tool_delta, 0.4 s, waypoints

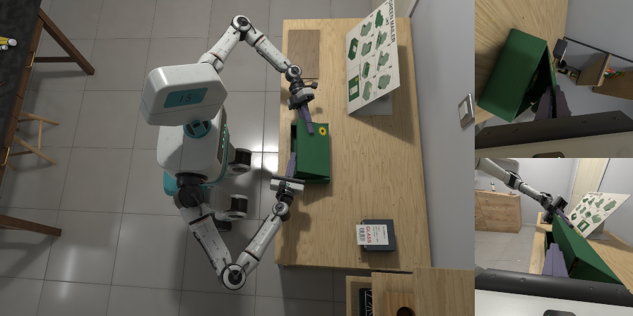R 59 1501 498, 22 28 93, 97 0 -23, 0. L 127 1483 598, 21 17 -96, 51 -86 -4, 9. Base. Camera 1606, -11 94 31, 99 11 0

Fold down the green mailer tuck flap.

R495501500499499498501 L498497500499498501491 B500500500
